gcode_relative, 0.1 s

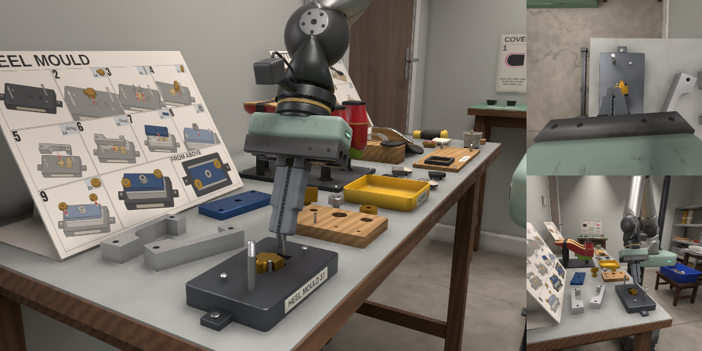R 468 -297 876, 42 4 -91, 10 -100 0, 3. Camera 919 -36 1060, -82 -52 -24, -54 84 -1

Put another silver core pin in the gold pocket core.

G91 G1 X0.0 Y0.0 Z-1.5 A0.0 B0.0 C0.0 S0.0
